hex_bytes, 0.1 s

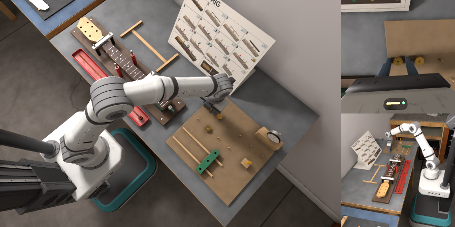R 162 875 310, 0 100 0, 74 0 -67, 40. Camera 891, -2 95 31, 100 2 0

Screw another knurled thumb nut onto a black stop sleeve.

802804807800800800FFF
